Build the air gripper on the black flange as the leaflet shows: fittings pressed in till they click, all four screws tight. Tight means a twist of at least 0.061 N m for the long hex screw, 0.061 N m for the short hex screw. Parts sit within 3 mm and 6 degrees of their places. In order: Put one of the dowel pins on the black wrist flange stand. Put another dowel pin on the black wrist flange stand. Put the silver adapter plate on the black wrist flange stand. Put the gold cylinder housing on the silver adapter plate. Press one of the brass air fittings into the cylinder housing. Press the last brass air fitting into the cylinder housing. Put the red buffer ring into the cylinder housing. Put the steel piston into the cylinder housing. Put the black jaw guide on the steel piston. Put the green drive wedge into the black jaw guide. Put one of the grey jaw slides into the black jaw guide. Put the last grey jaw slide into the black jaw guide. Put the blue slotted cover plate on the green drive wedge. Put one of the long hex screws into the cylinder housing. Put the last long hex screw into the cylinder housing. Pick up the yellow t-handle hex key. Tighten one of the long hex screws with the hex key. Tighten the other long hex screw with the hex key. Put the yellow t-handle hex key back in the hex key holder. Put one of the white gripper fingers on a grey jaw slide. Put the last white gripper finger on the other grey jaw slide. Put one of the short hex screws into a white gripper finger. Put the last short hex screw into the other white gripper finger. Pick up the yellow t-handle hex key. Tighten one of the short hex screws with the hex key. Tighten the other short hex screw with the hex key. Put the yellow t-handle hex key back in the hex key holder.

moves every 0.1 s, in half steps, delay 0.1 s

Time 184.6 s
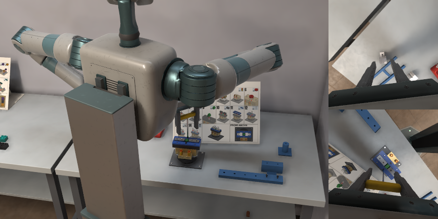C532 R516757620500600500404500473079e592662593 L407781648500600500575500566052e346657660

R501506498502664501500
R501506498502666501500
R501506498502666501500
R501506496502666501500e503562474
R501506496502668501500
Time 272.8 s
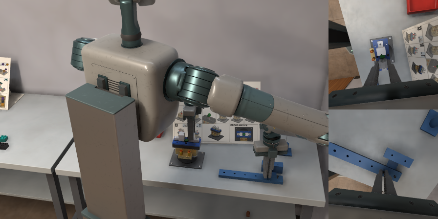C532 R598789575500600500600500504007e620681503 L521762614500600500524500597027e464686677

hold
L497498500500500500515
hold
hold
hold
R497494500 L497486498
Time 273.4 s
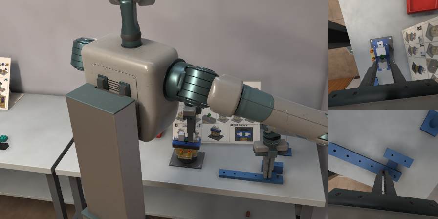C532 R598789575500600500600500504007e620681503 L521762614500600500524500597042e464686677

R497488500 L497466498
R497476500 L489440507e499458517
R497464500 L475420526
R484452508500490500500 L455430551
R460440519500474500500 L435464573
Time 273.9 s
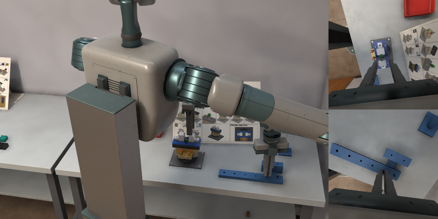C532 R597784575500600500600500505007e621679502 L518752617500600500524500597042e462678681

R426434536500456500500 L420502592
R399436553500444500500e506498576 L412526601
R382442562498436499500e503506602 L410536605
R374446566498434499500e497510620 L411538603
R370450565499432502500e490512629 L409540602502500501500
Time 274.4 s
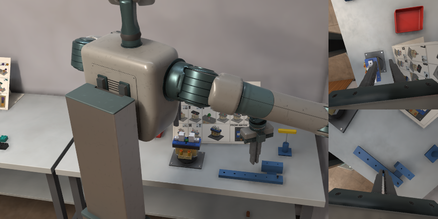C532 R579773585500600500592499540007e622679516 L502755637500600499524501597042e436675689

R368448567499432502500 L409538602
R368448567500432500500 L411538603
R367448568500432500500 L412538601
R367448568500432500500 L421534590
R369448570500432500500e449492658 L436526572e421484494
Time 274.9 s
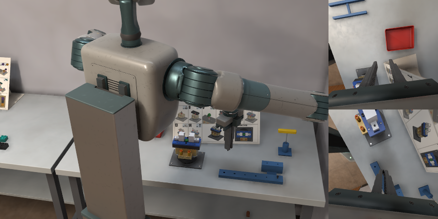C532 R554763598500600500564500577007e617681544 L485763657500600500524500597042e410673689

R370450568500434500500e442484658 L457516548e450486496
R371450566500434500500 L477508525
R387464556499442502500
R417486541499458502500
R449504523502476501500
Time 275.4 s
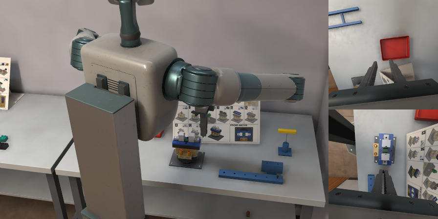C532 R530755611500600500527500596007e605679572 L480765663500600500524500597042e404671689

R474508510502488501500
hold
hold
L500498497
hold
